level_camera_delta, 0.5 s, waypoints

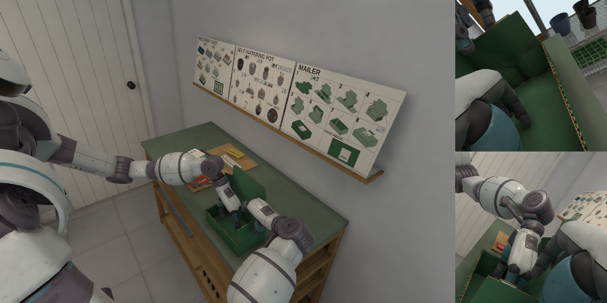R 76 727 645, -22 86 45, -39 -50 77, 39, tips 22 17 154, 21 99 155, 9 55 93. L 2 843 743, 1 100 0, -71 0 70, 40, tips 22 -17 153, 21 -99 155, 8 -54 93. Base. Camera 866, 0 55 84, 100 1 0

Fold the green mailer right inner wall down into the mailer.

R553493425486499494494t500502499i500493499m500500500 L500515500500499501504t503500500i499492500m500500500 B500500500
